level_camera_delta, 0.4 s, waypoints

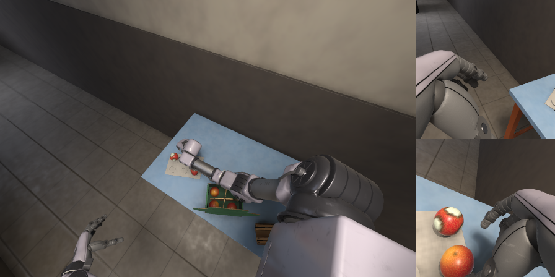R -156 866 430, 0 100 -1, -64 1 77, 45, tips 15 5 124, 24 87 126, 5 44 74, -11 40 66, -27 38 59. L -378 682 5, 36 81 46, 79 -1 -61, 96, tips 15 12 123, 26 -105 124, 5 -106 125, -16 -106 122, -40 -102 103. Base. Head -60 58. Camera 980, 0 85 53, 100 0 0

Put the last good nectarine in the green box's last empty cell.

R500514499501501500499t500501500i500498500m500500499r500500500l500500500 L500500500500500500500t500500500i500500500m500500500 B500500500
